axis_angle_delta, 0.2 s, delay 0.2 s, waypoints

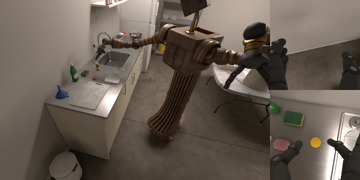R 637 -745 1085, 45 -25 -86, -50 -87 -1, 58, tips 0 -39 145, 23 100 131, 0 37 147, -23 100 131. L 451 628 1552, 52 53 -67, 52 -82 -25, 126, tips 0 76 145, 23 -74 147, 0 -74 147, -23 -74 147. Camera 1052 720 1844, -44 -63 -65, -85 52 7

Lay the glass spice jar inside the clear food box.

right position: -0.1 0.2 -1.3; rotation: -0.37 0.88 0.31 0.1; thumb: 0.0 0.0 0.0; index: 0.0 0.3 -0.3; middle: 0.0 0.0 0.0; ring: 0.0 0.3 -0.3
left position: 0.3 -0.1 0.0; rotation: -0.58 -0.58 -0.58 0.1
